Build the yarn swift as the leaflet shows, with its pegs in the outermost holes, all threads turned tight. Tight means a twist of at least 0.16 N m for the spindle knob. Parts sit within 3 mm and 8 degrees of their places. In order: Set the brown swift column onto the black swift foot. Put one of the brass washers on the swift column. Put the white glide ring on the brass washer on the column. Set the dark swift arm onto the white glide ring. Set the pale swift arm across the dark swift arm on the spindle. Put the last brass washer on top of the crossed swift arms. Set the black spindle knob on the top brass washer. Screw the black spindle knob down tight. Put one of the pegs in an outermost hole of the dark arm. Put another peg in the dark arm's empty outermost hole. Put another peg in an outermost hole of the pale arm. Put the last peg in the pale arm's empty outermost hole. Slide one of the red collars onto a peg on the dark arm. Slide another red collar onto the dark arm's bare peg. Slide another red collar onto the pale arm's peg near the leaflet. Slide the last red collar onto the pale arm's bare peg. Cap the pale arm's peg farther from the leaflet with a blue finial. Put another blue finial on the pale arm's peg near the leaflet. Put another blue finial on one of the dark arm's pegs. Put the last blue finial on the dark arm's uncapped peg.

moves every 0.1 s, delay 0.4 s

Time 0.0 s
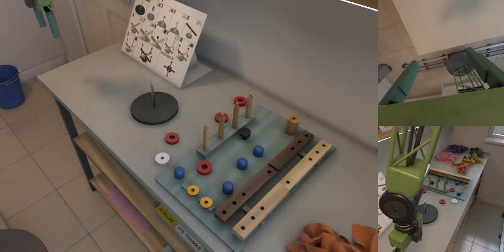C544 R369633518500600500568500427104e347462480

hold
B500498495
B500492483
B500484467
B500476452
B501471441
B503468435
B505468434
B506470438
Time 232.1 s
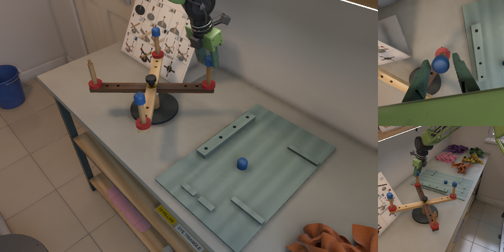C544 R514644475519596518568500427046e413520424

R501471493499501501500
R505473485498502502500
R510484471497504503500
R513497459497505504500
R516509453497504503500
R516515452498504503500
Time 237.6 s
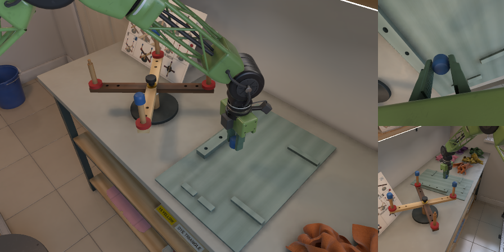C544 R525669411500600500546500411031e435535396

R457485527
R456485527
R456484527
R457484527500500500500
R457485527
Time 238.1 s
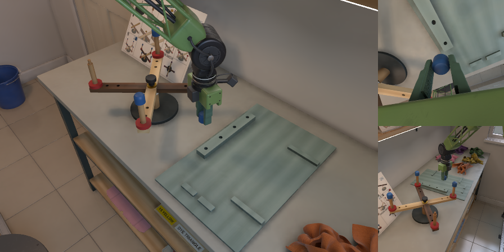C544 R502658426500600500546500411031e418519404

R457485527
R457485526
R457485526
R457485527
R457484527
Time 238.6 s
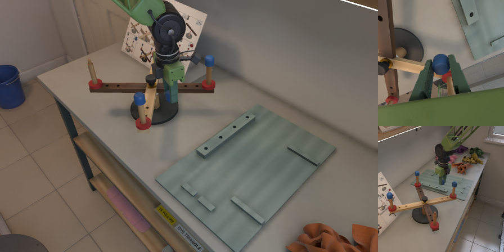C544 R480651439501600500546500411031e403508410

R456484527
R456485527
R457485527
R457485526
R457485527
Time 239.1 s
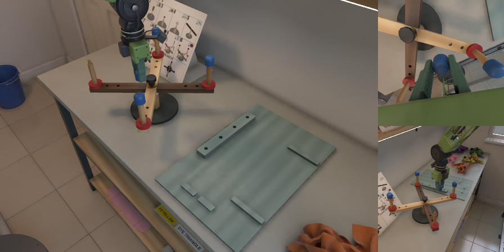C544 R456642454501600500546500411031e385498416

R457485527
R458487526
R462491523
R474500516
R485507509
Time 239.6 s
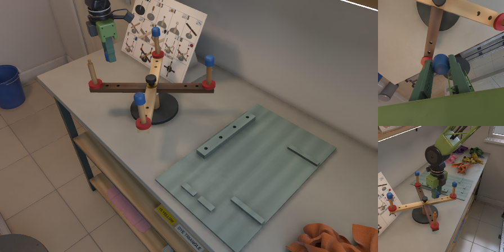C544 R432634470501600500546500411031e367490421

R494508504
R499504501
hold
R500501500
hold
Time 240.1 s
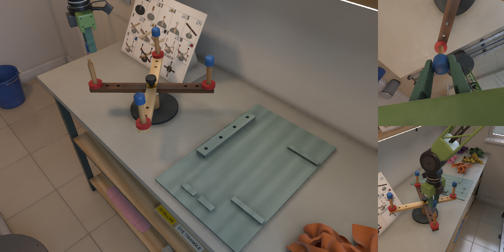C544 R416633479500600500546500411031e356487425

hold
hold
R495503498
R490506497
R491509497
R495511498
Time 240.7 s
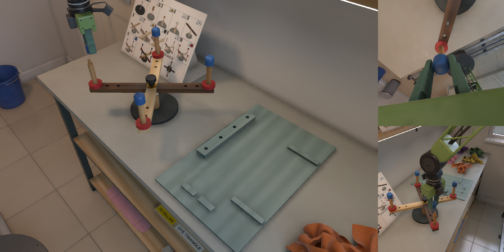C544 R416634479500600500546500411031e357487425

R498512500
R499511500
R500511500
R500510500
R500506500
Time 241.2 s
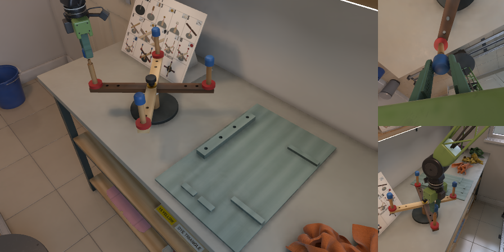C544 R413637478500600500546500411031e357487426

R500502500
hold
hold
R500503500
R500505500
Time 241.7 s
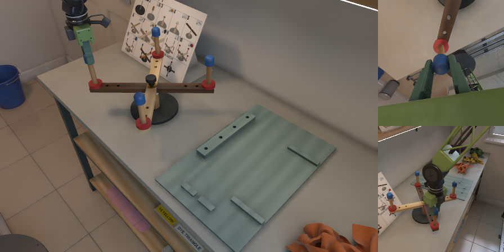C544 R413643478500600500546500411031e360489429

hold
R500501500500500500515
hold
hold
hold
hold
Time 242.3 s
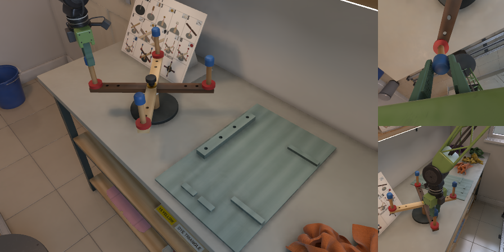C544 R413644478500600500546500411031e360490429

hold
R500489500
R499477500
R497463497
R494456494500500500534
R487459488
